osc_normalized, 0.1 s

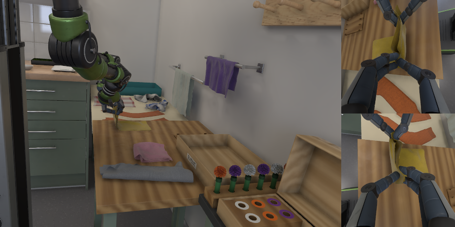R 264 298 90, 29 59 -75, 93 0 36, 0, tips 0 -5 142, 12 7 145, -12 7 145. L 260 401 91, 36 -54 -76, -90 1 -43, 0, tips 0 5 141, 12 -7 144, -12 -7 145. Camera 199 -919 455, 25 93 -28, 97 -23 10

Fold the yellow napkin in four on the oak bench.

[0.058, 0.006, 0.019, -0.002, -0.019, 0.000, 1.00, 0.000, 0.000, 0.000, 0.000, 0.000, 0.000, 0.000, 0.000, 0.000, 0.055, 0.008, 0.021, 0.000, -0.028, -0.001, 1.00, 0.000, 0.000, 0.000, 0.000, 0.000, 0.000, 0.000, 0.000, 0.000]
